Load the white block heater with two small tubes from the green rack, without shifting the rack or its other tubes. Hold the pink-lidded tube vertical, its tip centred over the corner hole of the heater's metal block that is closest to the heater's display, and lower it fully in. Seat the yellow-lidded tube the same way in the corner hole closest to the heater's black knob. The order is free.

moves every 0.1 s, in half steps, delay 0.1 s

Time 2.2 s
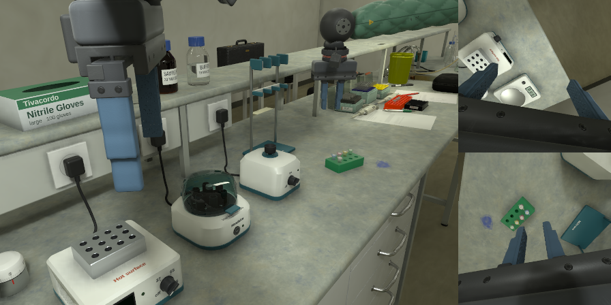C523 R571568486501600500400501509027e697498486 L479530322500600500505500400110e547494215

R532554517500560500500
R530554516502560501500
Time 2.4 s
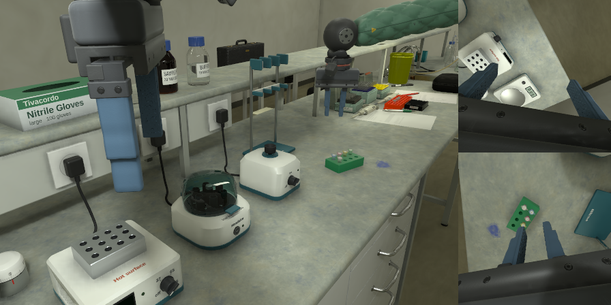C523 R574574488501600500405501530027e699496485 L479530322500600500505500400110e547494215

R528554515502560501500
R529556514500562500500
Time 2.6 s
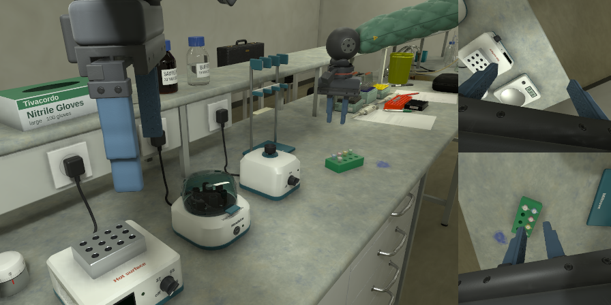C523 R577580490500600500413500550027e700493483 L479530322500600500505500400110e547494216

R526556511500560500500
R522556509500556500500
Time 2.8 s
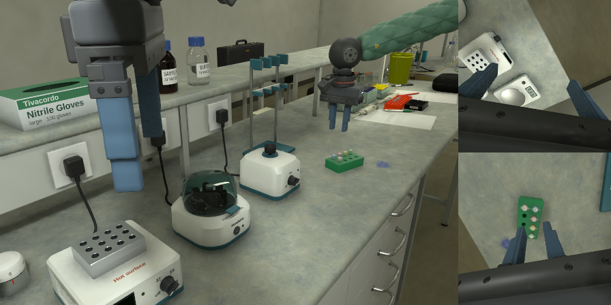C523 R580586492500600499427501568027e700491482 L479530322500600500505500400110e547494216

R514550504502546501500
R509542501500534500500
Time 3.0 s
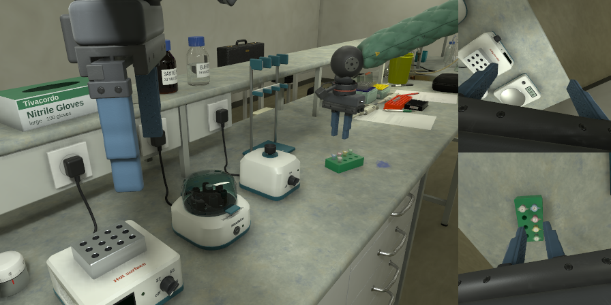C523 R581592493500600499441501581027e699490481 L479530322500600500505500400110e547494216

R506522499500518500500
hold
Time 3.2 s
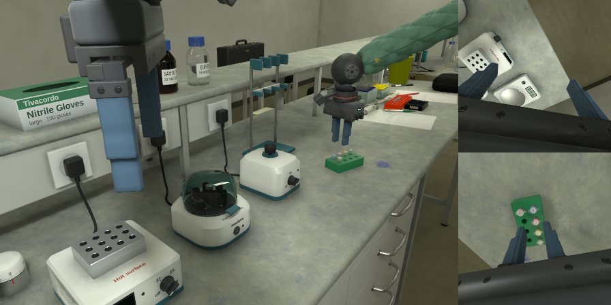C523 R582597493500600499450501586027e698489482 L479530322500600500505500400110e547494216

R503496499
hold
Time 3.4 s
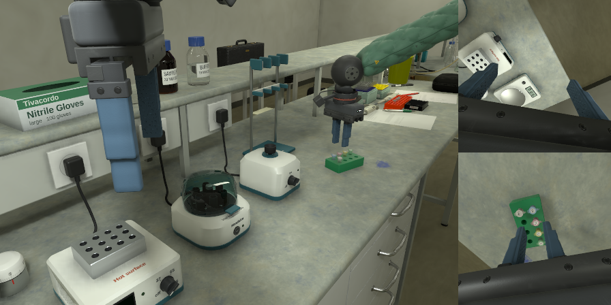C523 R582597493500600499451501587027e698489482 L479530322500600500505500400110e547494216

hold
hold
R502494497
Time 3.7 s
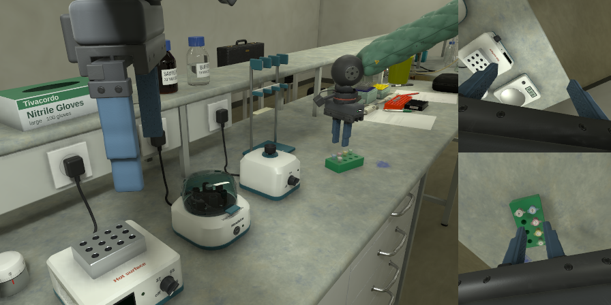C523 R582597493500600500450501587027e698489482 L479530322500600500505500400110e547494215

hold
hold
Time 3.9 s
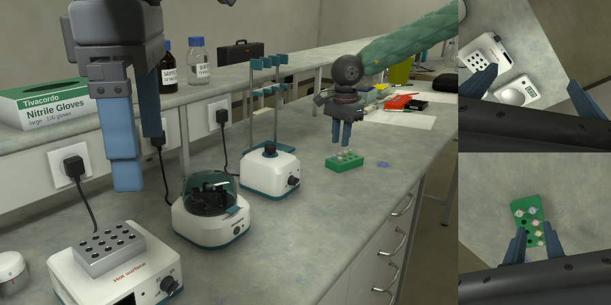C523 R582597493500600500450501587027e698489482 L479530322500600500505500400110e547494216

R504494498
hold
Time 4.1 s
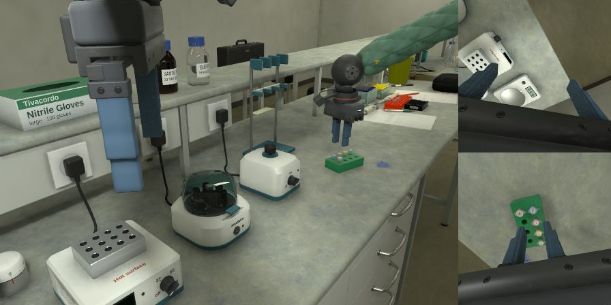C523 R582597493500600500450501587027e698489482 L479530322500600500505500400110e547494216

hold
R504516500
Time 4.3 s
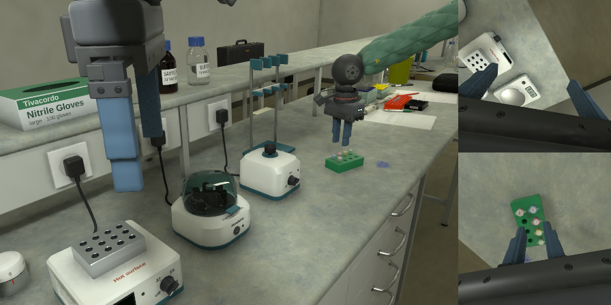C523 R582596493500600500450501587027e698489481 L479530322500600500505500400110e547494216

R508534503
R506538501
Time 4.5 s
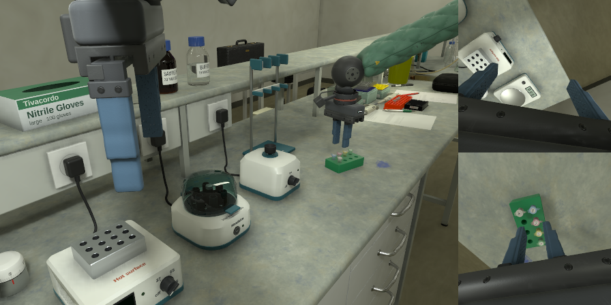C523 R583599493500600500450501587027e698489482 L479530322500600500505500400110e547494216

R506534499
R502526497
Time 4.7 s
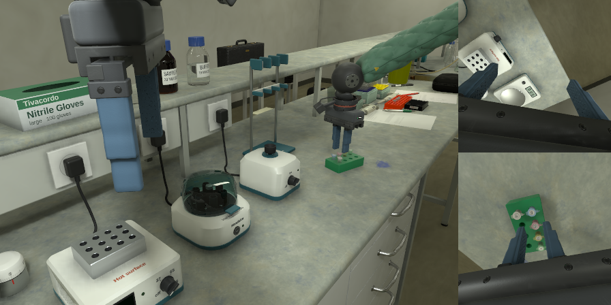C523 R583603493500600499450501587027e696490483 L479530322500600500505500400110e547494216

R502520497
hold
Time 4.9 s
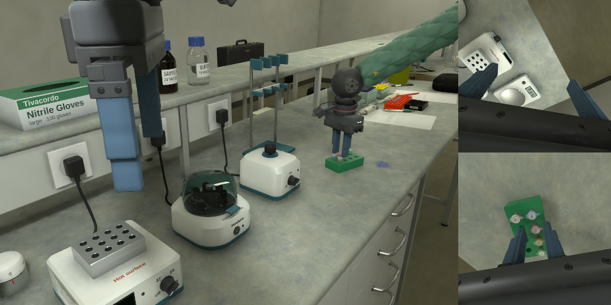C523 R583606493500600499450501587027e695491483 L479530322500600500505500400110e547494216

hold
R503496499
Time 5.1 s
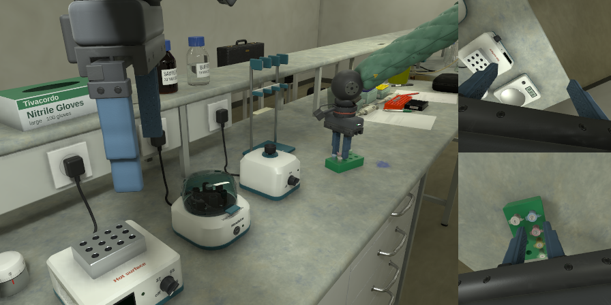C523 R583607493500600500450501587027e695491484 L479530322500600500505500400110e547494215

R503496499500500500485
hold
R501496498
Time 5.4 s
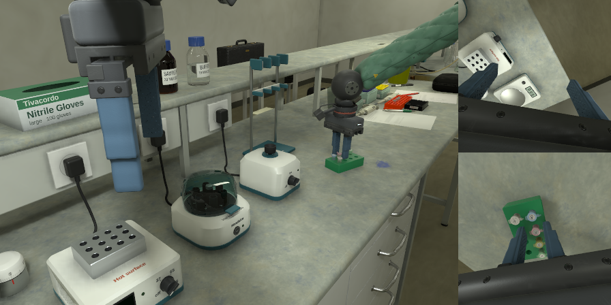C523 R583607493500600500450501587027e695491484 L479530322500600500505500400110e547494215

hold
hold
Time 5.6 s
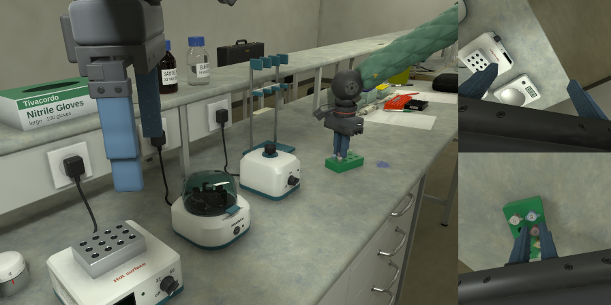C523 R583607493500600499450501587015e695491484 L479530322500600500505500400110e547494216

R502498497502500501496
hold
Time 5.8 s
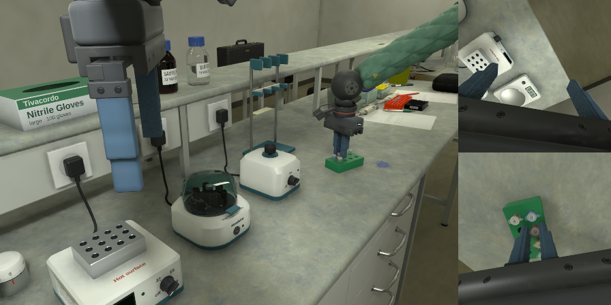C523 R583607493500600500450501587015e695491484 L479530322500600500505500400110e547494216

hold
hold
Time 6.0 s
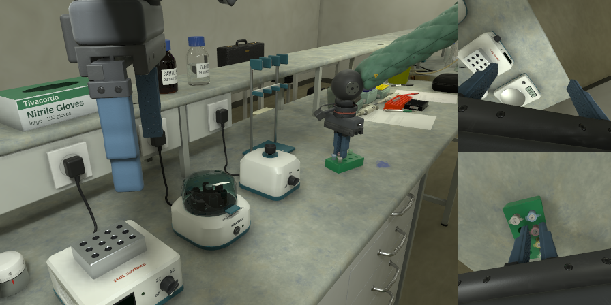C523 R583607493500600500450500587015e695491484 L479530322500600500505500400110e547494216

R503482499
R503464499e501506503
R503446499
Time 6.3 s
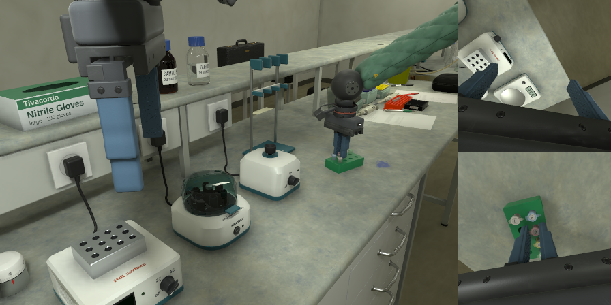C523 R583606493500600500450500587015e695491483 L479530322500600500505500400110e547494216

R500434496
R493420481
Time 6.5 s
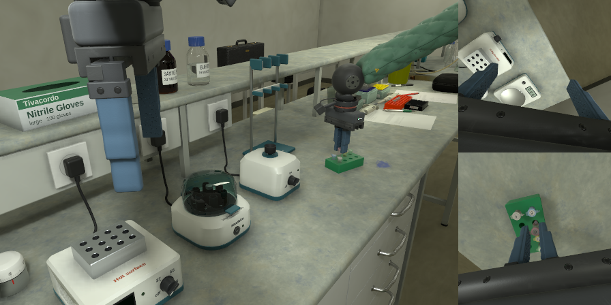C523 R583601493500600500450500587015e697490482 L479530322500600500505500400110e547493215

R483410463
R469420436
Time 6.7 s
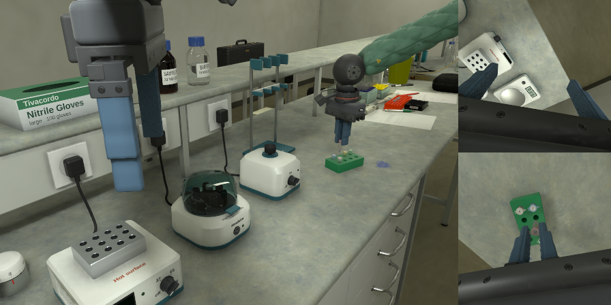C523 R582594492500600500450500587015e699488481 L479530322500600500505500400110e547494215

R457438414
R448458402
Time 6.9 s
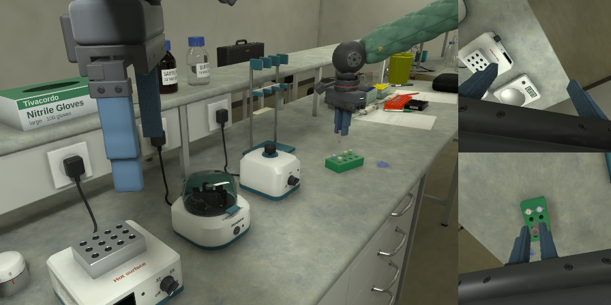C523 R579585487500600500450500587015e699486480 L479530322500600500505500400110e547494215

R448474399
R447482396
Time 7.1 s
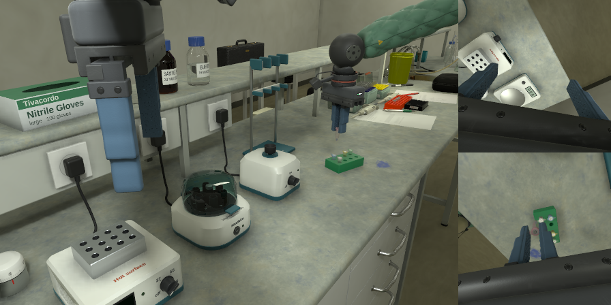C523 R574581477500600501450500587015e695486481 L479530322500600500505500400110e547494216

R445486395
R444488397
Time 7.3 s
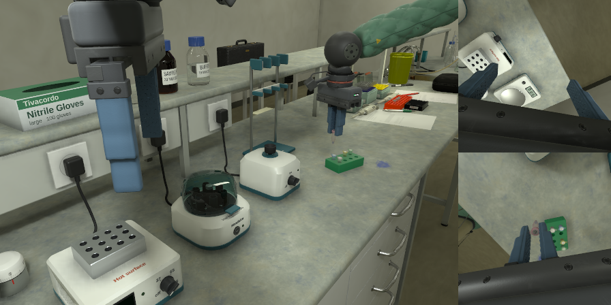C523 R568579466500600501450500587015e689487483 L479530322500600500505500400110e547494216

R443490399
R440488404
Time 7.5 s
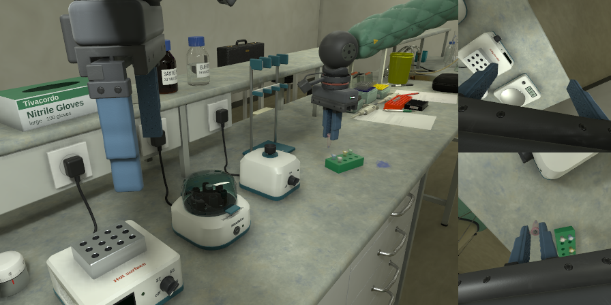C523 R562578456500600501450500587015e681490486 L479530322500600500505500400110e547493216

R439488408
R449492426e403568531
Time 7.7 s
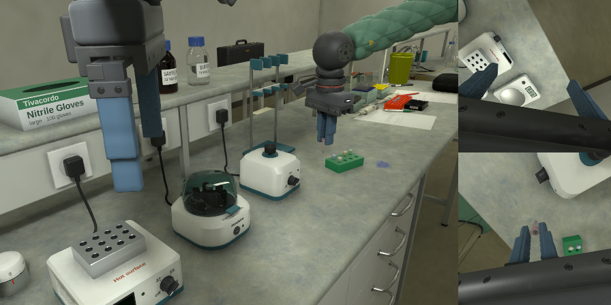C523 R556577446500600501450500587015e671494490 L479530322500600500505500400110e547493216

R462494443e418576529
R468492454e426572524
